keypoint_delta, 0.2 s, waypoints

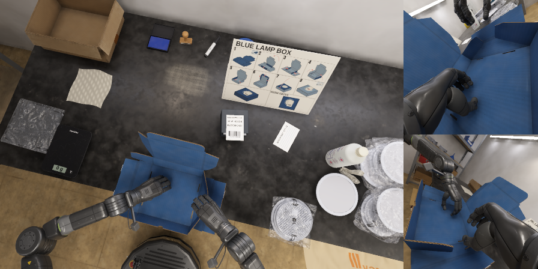R -5 980 -62, -29 92 28, -63 -40 66, 31, tips 15 22 124, 21 69 125, 4 68 125, -13 68 122, -27 73 109. L -171 1095 7, 21 97 11, -87 24 -44, 35, tips 16 -30 120, 21 -80 125, 4 -79 126, -13 -79 121, -28 -80 109. Base. Camera 1113, 0 97 23, 100 0 0

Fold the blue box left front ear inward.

R436502527519503486532518487t500502500i500496500m500495500r500495500l500495500 L497480493466508482529494514t501538502i500500500m500500500r500500500l500499500 B500500500
